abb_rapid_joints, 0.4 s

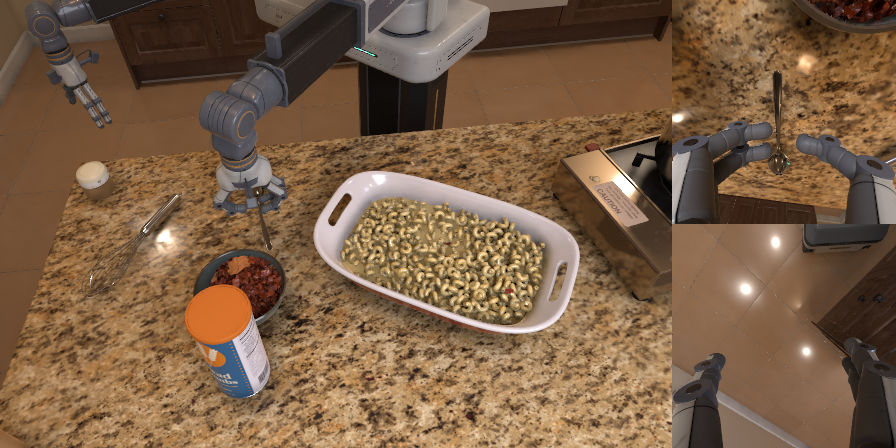R joints 20 87 213 0 -87 -110, 645 -387 895, 0 0 -100, 0 100 0, 126, tips 0 -75 146, 12 74 147, -12 74 147. L joints 11 94 221 5 -100 133, 657 268 970, -9 -11 -99, 81 -59 0, 22, tips 0 20 129, 12 -19 130, -12 -19 130. Torso joints 662. Camera 1046 868 1712, -46 -46 -76, -65 75 -6
T_ROB_R: MoveAbsJ [20.0,87.2,212.7,0.0,-87.2,-110.0], vmax, fine, tool0;
T_ROB_R: g_MoveTo 126.1;
T_ROB_R: Set_thumb [0.0,-74.9,145.6];
T_ROB_R: Set_index [11.5,73.6,146.7];
T_ROB_R: Set_middle [-11.5,73.6,146.7];
T_ROB_L: MoveAbsJ [11.3,93.7,221.2,5.5,-99.9,133.3], vmax, fine, tool0;
T_ROB_L: g_MoveTo 22.3;
T_ROB_L: Set_thumb [0.0,20.4,129.1];
T_ROB_L: Set_index [11.5,-19.0,130.4];
T_ROB_L: Set_middle [-11.5,-19.0,130.4];
Set_torso [661.8];

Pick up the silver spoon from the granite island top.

T_ROB_L: MoveAbsJ [12.6,90.9,221.0,5.5,-97.2,134.1], vmax, fine, tool0;
T_ROB_L: g_MoveTo 22.6;
T_ROB_L: Set_thumb [0.0,20.7,128.8];
T_ROB_L: Set_index [11.5,-18.5,130.3];
T_ROB_L: Set_middle [-11.5,-18.5,130.3];
